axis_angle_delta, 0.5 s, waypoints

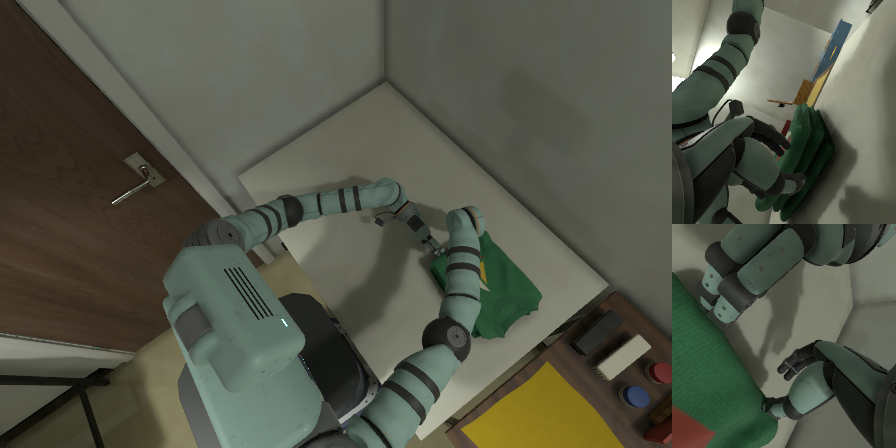R 642 44 846, 42 -36 -83, 13 93 -34, 37, tips 13 15 104, 17 64 106, 3 64 105. L 536 55 842, 31 -55 -78, 11 83 -54, 36, tips 13 -15 104, 18 -64 105, 3 -64 105. Base. Camera 207 -173 1859, 12 40 -91, 84 -53 -12

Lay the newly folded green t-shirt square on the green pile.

right position: -0.3 2.0 1.1; rotation: 0.97 -0.24 0.04 5.2; gripper: 3.7; thumb: 0.0 0.0 0.0; index: 0.0 0.0 -0.1; middle: 0.0 0.0 0.0
left position: -0.3 2.0 1.3; rotation: 0.99 -0.12 0.01 3.3; gripper: 3.7; thumb: 0.0 0.0 0.0; middle: 0.0 0.1 0.0
base: 0.0 0.0 0.0
